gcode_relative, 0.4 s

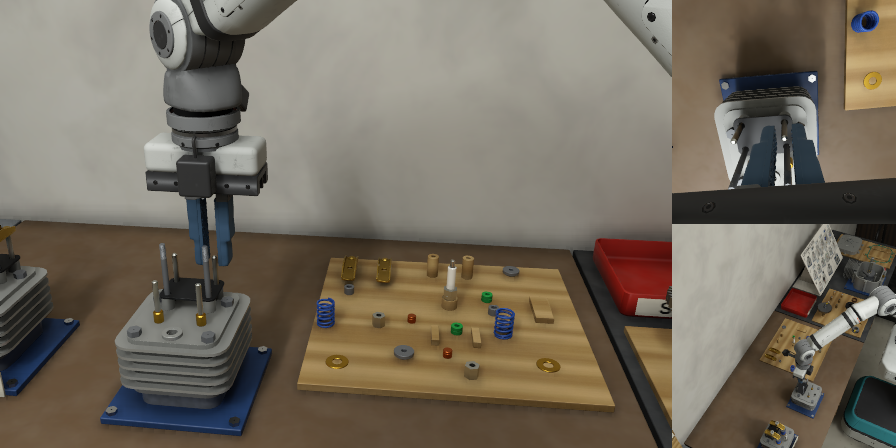R 475 492 144, 0 0 -100, 1 -100 0, 13. Base. Camera -137 285 450, 91 12 -40, 13 -99 0

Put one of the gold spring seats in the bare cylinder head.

G91 G1 X1.7 Y-23.0 Z12.5 A0.0 B0.0 C0.0 S35.0
